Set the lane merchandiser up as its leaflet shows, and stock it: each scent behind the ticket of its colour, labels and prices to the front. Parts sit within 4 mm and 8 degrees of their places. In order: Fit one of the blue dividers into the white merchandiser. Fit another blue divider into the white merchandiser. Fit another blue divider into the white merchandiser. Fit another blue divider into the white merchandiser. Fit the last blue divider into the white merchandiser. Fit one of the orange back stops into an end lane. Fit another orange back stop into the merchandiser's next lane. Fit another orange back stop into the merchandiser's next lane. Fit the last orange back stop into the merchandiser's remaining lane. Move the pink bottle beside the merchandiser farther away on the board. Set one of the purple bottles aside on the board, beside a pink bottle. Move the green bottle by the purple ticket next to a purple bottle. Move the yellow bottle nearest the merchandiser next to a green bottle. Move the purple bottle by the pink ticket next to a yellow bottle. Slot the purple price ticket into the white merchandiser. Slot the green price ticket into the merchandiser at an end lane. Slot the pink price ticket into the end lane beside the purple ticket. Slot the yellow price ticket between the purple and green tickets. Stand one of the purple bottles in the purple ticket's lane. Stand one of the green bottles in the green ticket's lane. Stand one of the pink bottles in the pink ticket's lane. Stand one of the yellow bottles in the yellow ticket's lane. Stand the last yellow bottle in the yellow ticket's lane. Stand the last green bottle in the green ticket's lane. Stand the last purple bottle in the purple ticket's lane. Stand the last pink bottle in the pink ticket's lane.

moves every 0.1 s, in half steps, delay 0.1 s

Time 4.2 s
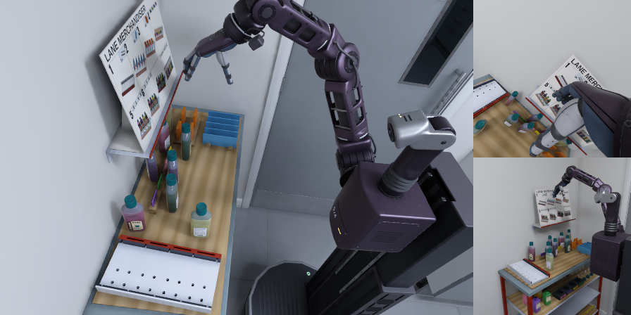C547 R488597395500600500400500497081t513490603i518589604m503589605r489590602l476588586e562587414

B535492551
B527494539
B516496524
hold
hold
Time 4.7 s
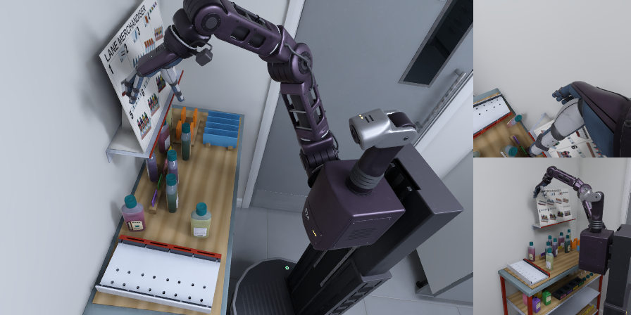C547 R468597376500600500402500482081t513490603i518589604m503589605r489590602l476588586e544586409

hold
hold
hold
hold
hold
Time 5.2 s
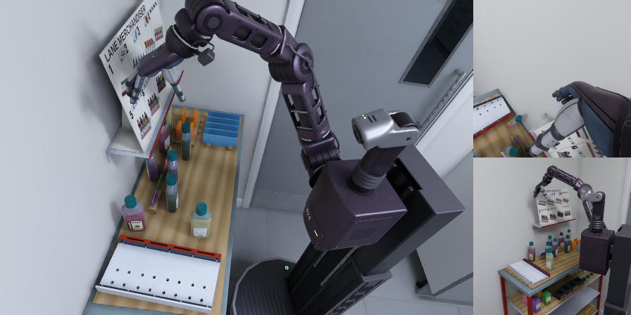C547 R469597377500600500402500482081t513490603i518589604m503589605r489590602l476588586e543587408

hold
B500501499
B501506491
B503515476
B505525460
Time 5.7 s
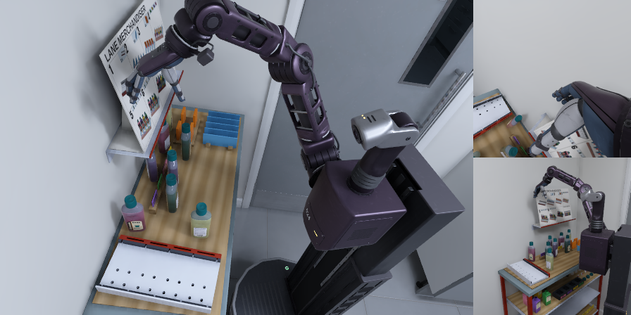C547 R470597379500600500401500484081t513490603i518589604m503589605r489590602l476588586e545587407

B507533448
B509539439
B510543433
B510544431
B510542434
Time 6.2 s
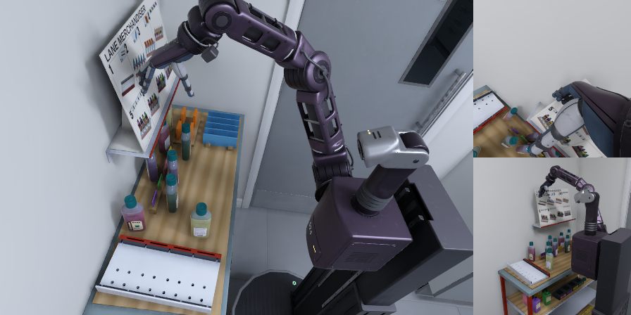C547 R475596387500600500400500507081t513490603i518589604m503589605r489590602l476588586e555587398

B509538440
B507532448
B505525460
R502500501 B503515476
B501506491
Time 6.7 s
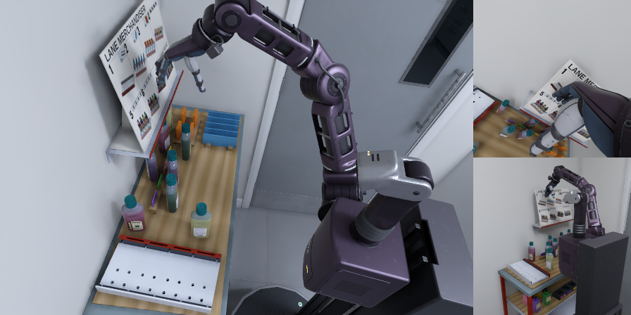C547 R481596393500600500403500526081t513490603i518589604m503589605r489590602l476588586e562587390

hold
hold
hold
hold
hold
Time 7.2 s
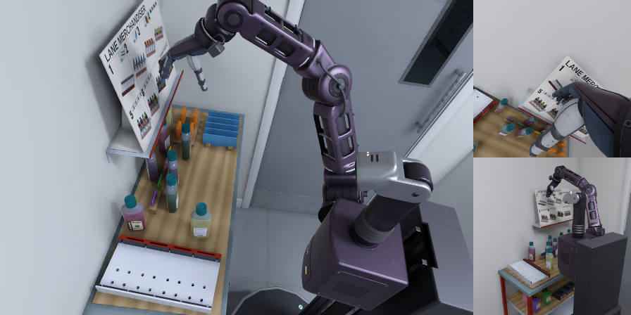C547 R481597394500600500404500527081t513490603i518589604m503589605r489590602l476588586e561587390

hold
hold
R503504503500502500500t500506501i500494501m500493500r500493500l500495503
R504510508499504502500t500511501i500488501m500488500r500488500l500491504
R506522518499506502500t500511501i500487501m500488500r500488500l500491504e514508533
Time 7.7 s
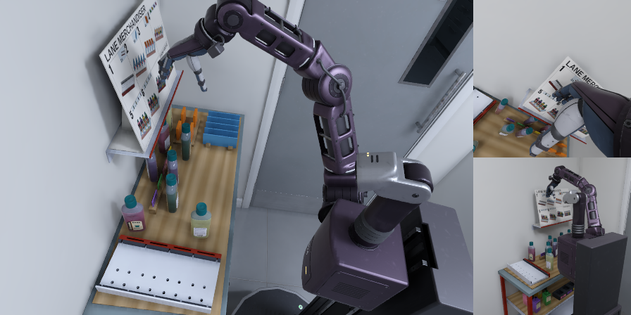C547 R481597395500600500404500528080t513493604i518585605m503586605r490586602l476585587e563587391

R507532529496508502500t500512500i500489500m500488500r500488500l501492503e517514548
R508544540495512503500t500511500i500489500m500488500r500488500l500487502e522520558
R509554549495516503500t500512500i500489500m500488500r500488500l500484501e526526563
R509560555495518503500t500512500i500489500m500488500r500488500l500486500e525534567
R511564559493518505500t500511500i500490500m500489500r500490500l500495500e526540569
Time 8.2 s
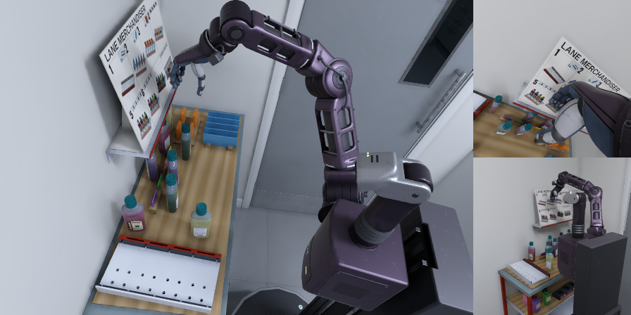C547 R483609405497600496408499538043t513511605i518566606m503567605r490567602l477565592e568593407

R513566563493518505500t500509500i500494500m500495500r500495500l500496500e525546567
R513568563493520505500t500503500i500496500m500496500r500496500e522552565
R513568563493520505500m500499500e521552559
R513568563493520505500t500506498i500495499m500497499e523550550
R514566561493520505500t500502500i500499500m500499500e523554548
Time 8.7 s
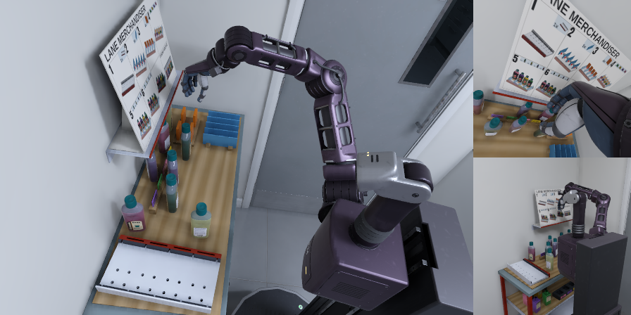C547 R486627423491599490416498554026t513519605i518558606m503558605r490558602l476560591e575606423

R517566561493520505500t500501500
R516568562495520503500i500502500e521554541
R515570564495522503500e516556537
R514570561495524503500e517552530
R516570560495524503500e517556530
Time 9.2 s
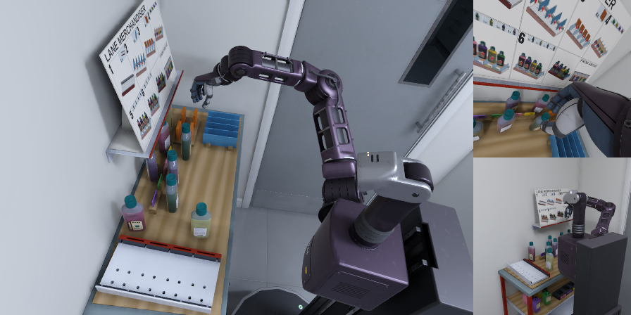C547 R490645440485598487428498570023t513521604i518557605m503557605r490558602l476559591e580620433

R517566558495526503500
R520564558496528505500
R524566559497530503500e517546517
R527566559499532502500e516546516
R527564559499534502500e514540511
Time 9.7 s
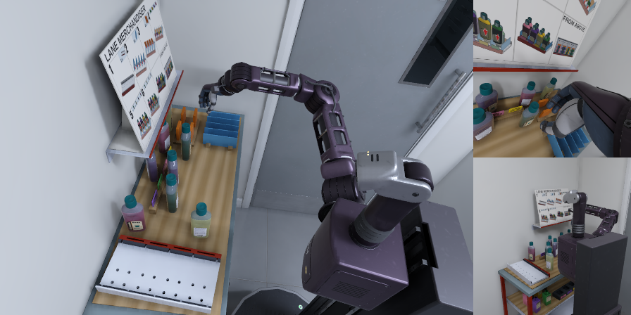C547 R495664457478597487448500586023t513521604i518558605m503557605r490558602l476559591e584633438

R527562556500534500500e511536509
R529558553500534500500
R529556550500534500500
R527558549502534501500
R524564546503532500500
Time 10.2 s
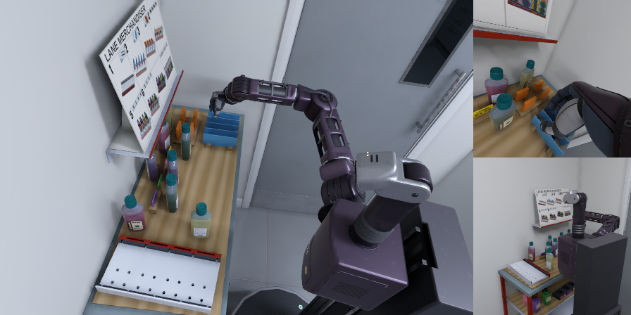C547 R502680472475597494477500597023t513521604i518558605m503557605r490558602l476559591e586640440

R524572540501530498500
R522578533500528500500
R517580527500524500500e487532503
R510574519500518500500e485534503
R508564512500512500500e486524501
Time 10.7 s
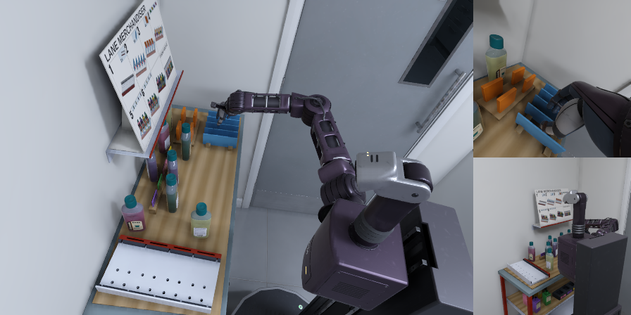C547 R507700482475597500502500600023t513521604i518558605m503557605r490558602l476559591e583647441

R508550506502508501500e489516501
R504532501502506501500e492516501
R503518500e494514501
R501508498501502498500
hold
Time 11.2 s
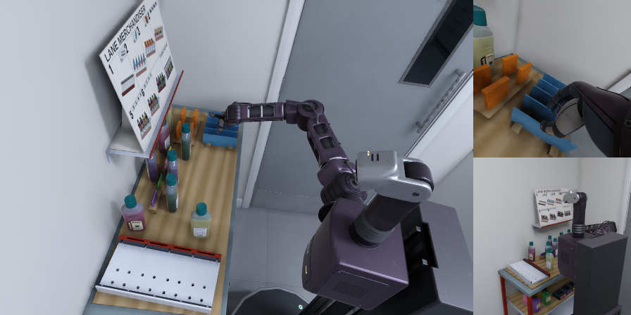C547 R508711484474597502508500600023t513521604i518558605m503557605r490558602l476559591e581651441

hold
hold
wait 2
R501496496
hold
hold
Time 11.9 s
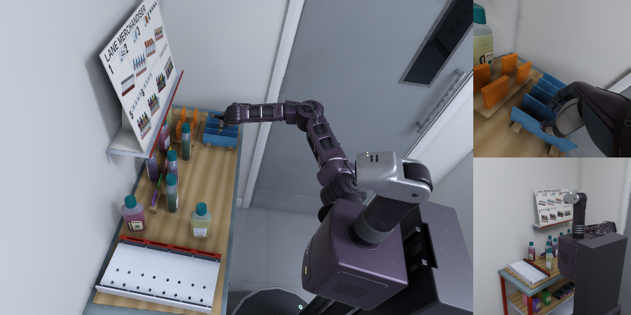C547 R508711484475597503509500600023t513521604i518558605m503557605r490558602l476559591e581650441

hold
R503502497
R504508495
R506516492
R508524491
R506534492
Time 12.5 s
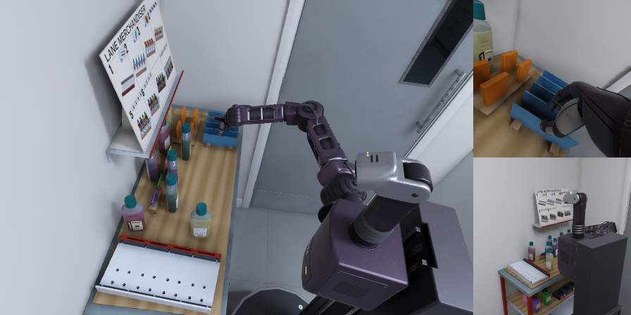C547 R509714483475597503509499600023t513521604i518558605m503557605r490558602l476559591e582651441

R505538494
R504536495
R503528497
R501518498
R501512498
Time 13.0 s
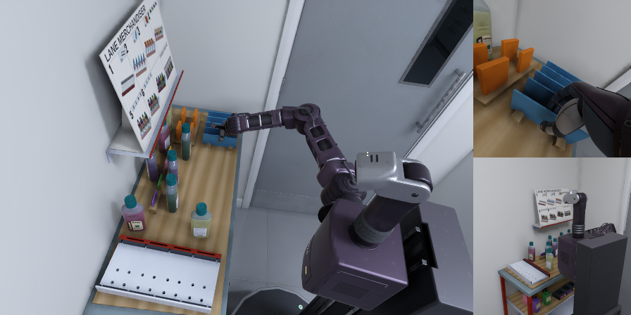C547 R510723482475597503509500600023t513521604i518558605m503557605r490558602l476559591e580654441

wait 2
Rm500501500
hold
Rt500505500i500496500m500495500r500495500l500495500
hold
Ri500496500m500495500r500494500l501495500
Rt500504500i500495500m500495500r500494500l501495500
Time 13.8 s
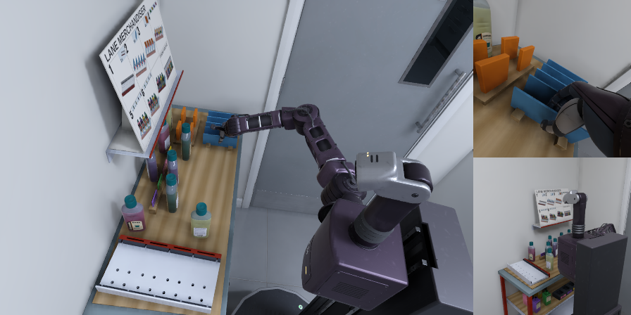C547 R510723482475597503509500600016t513525604i518554605m503553605r490554602l476555591e580654441

Rt500504500m500495500r500494500l500495500
Rt500504500i500495500m500495500r500494500l500496500
Rt500504500i500495500m500494500r500494500l500496500
Rt500504500i500495500m500494500r500495500l500495500
Rt500504500i500495500m500495500
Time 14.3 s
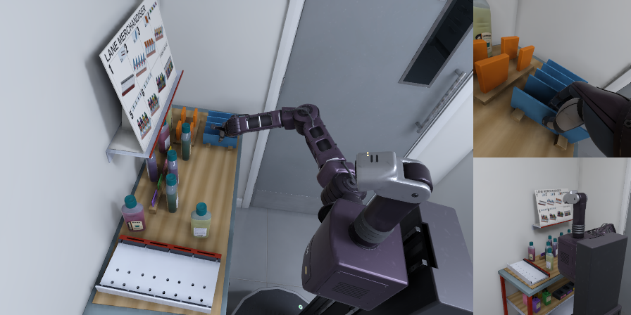C547 R510723482475597503509500600004t513530605i518548605m503546606r489545603l477549592e580654441

Rt500500499i500495500m500499500r500499499l500496500
Rt502517494i499493497m500496497r501496498l500495500
Rt504531484i499486492m501491495r501495498
Rt506540474i498481488m501488493r501494497
Rm501488493l502497499
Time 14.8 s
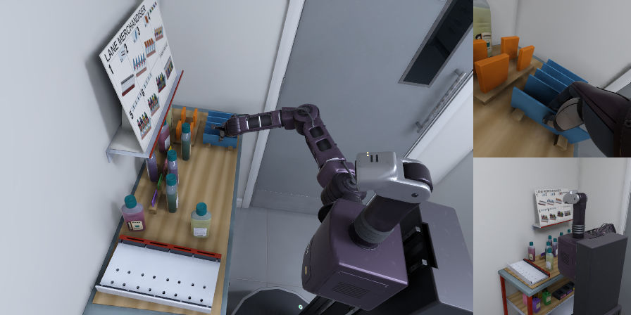C547 R510723483475597503509500600000t513532604i515543605m504544605r490544603l476543592e580654441

Ri501480489m500487493r501494497
hold
hold
R500492497i499480489
R500484497
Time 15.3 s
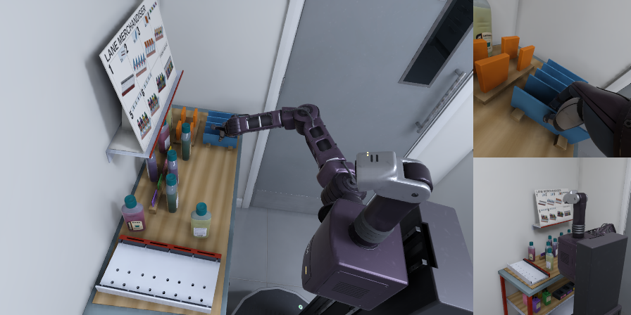C547 R510723483475597503508499600000t513533604i517543605m505544606r490543602l476543592e580654441

R500472497
R501462496
R502448494
R501444496500502500500t504536476i498477487m499487492r500497499
R501450498t503535477i498476486
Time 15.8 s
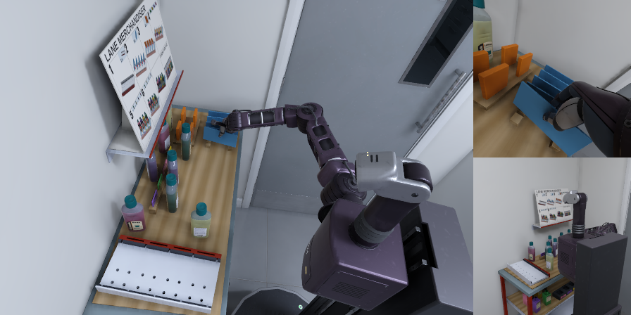C547 R510714482475597503509499600000t516535603i517546606m505543605r490540601l478540591e583652441

R500460500
R498470499
R500482497t502534478
R500490497
hold
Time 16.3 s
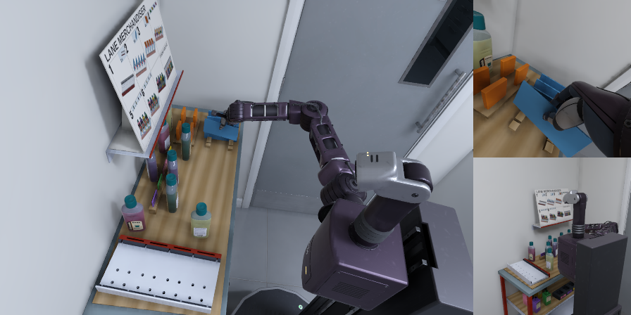C547 R510706482475597503509500600000t516535603i518546606m503543605r490540601l478540591e584650441

hold
hold
R501492496502498501500t501534477
R499484494503496500500
R499472494507494498500e506488499
R499462492511492499500
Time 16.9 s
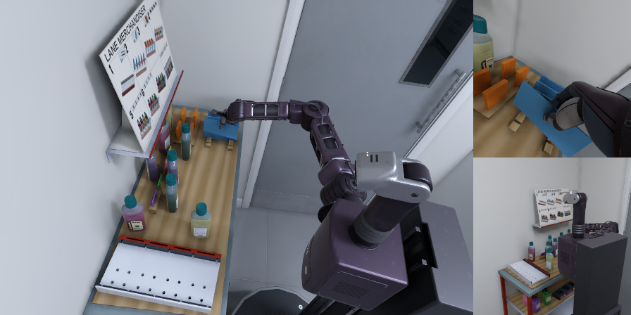C547 R510704482475597504507498600000t515535603i518546606m503543605r490540601l478540591e585649441

R500446487514488499500t500534478i498475485
R500434484517486498500
R500426482520482498500
R495422475523478498500
R490428465520474498500
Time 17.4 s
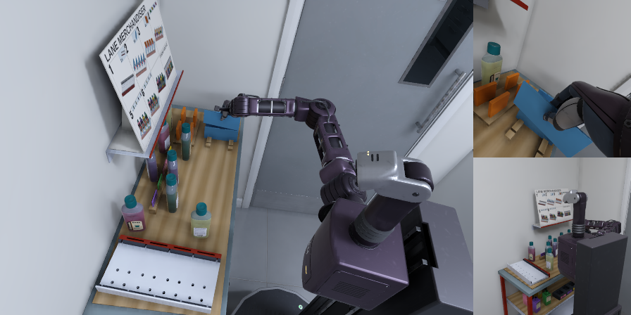C547 R510688479475596515494483598000t515535603i517546605m503543605r490540601l478540591e591648441

R484436453515470497500
R478452442511468499500
R475468436506466499500
R472478433502466501500t499533478
R470486433500466500500
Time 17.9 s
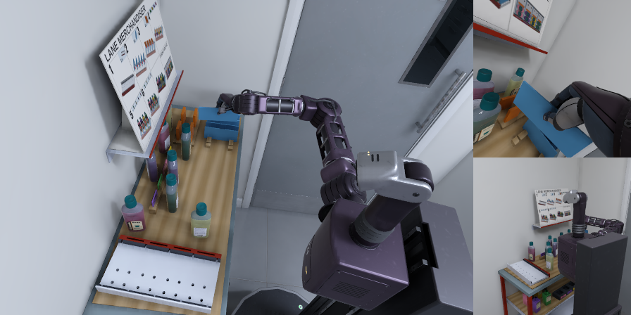C547 R504674465471594518466472590000t515535603i517546605m503543605r490540601l478540591e593647441

R468490432500466500500
R469490430500466500500e496488499
R468488429500466500500
R466486428500464500500
R468490426497464500500
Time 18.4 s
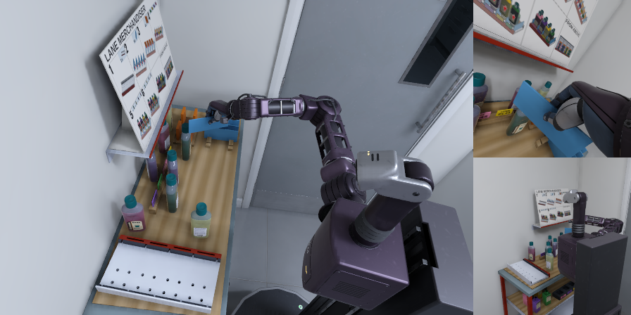C547 R496672447467594509440472575000t514535603i517546605m503543605r490540601l478540591e590644441

R467490424497466500500
R468492419500466500500
R470492418500466500500e475482495
R471492413500468500500t498533479i498474485m501487491
R470492410500470500500
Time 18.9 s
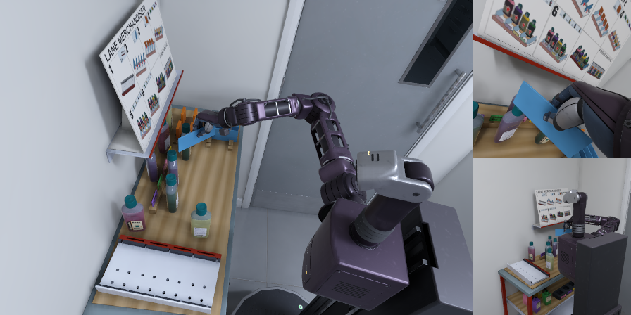C547 R487670426466594497419472553000t514535603i517546605m503543605r490540601l478540591e583640440

R473496407500470500500
R477498406499472502500
R481498407499476502500e461480488
R481498407500476500500e456478484
R483500405500478500500e451480480
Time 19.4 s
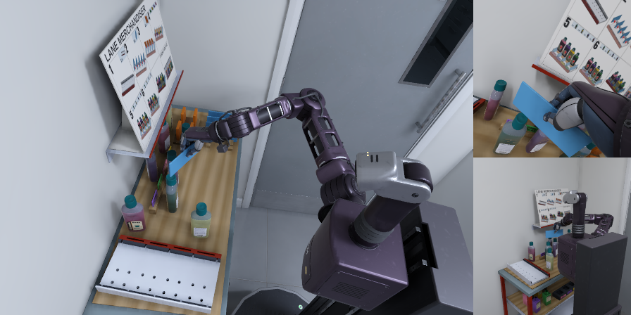C547 R481669402467594489409472531000t514535603i518546605m504543605r490540601l478540591e571635437

R484502404500480500500e450484479
R485500402500480500500e445484475
R484500401500480500500e442484473
R484502404499482502500e443486468
R484502404499482502500e443488466
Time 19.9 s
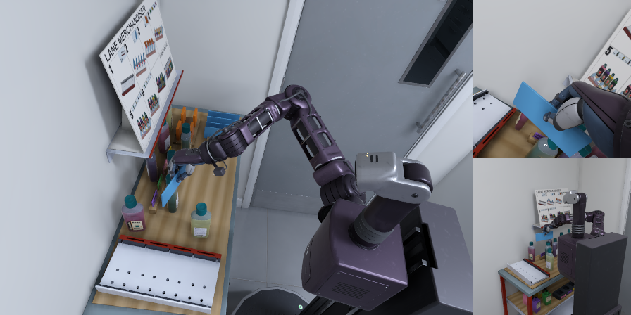C547 R476669376470594483405472513000t514535603i518546605m504543605r490540601l478540591e556630429

R485502405500480500500e444490461
R487504406500480500500e444492458
R487520412500484500500e445504460
R488538417500486500500t497533479r500499500e445518460
R493560430500488500500e450534466
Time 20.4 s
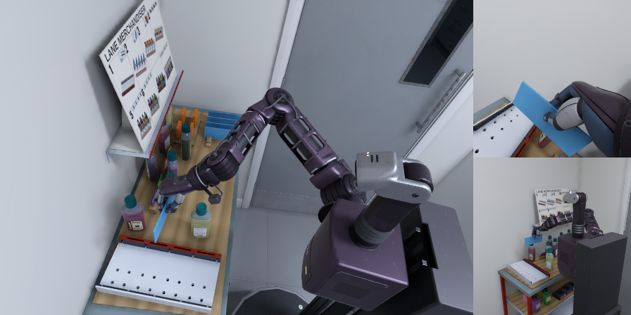C547 R472673352474594479404472498000t514535603i518546605m504543605r490540601l478540591e540630418

R497574448499492502500e458546476
R498584465r501497499
R500588474
R500580482
R499570486500500500500
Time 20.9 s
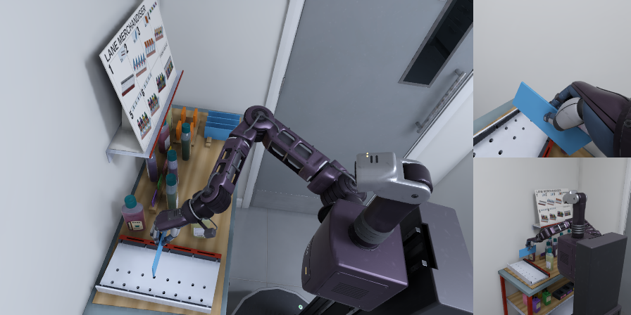C547 R471694341475594477404472493000t513535603i518545605m504543605r490541602l478540591e531646413

R500556487e488538490
R502546488e490528490
R502530491
R505518494
R504506495
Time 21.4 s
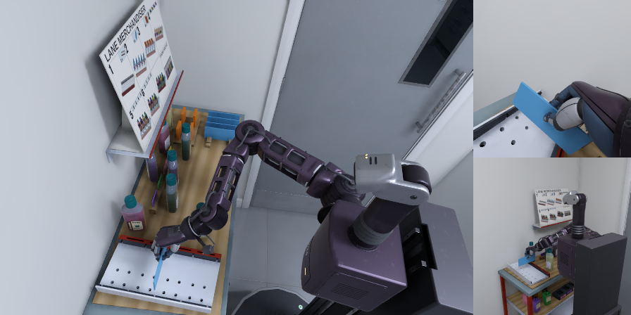C547 R471706339475594477404472493000t513535603i518545605m504543605r490541602l478540591e529653411

hold
Rl501499499
hold
R500500497
R500504497
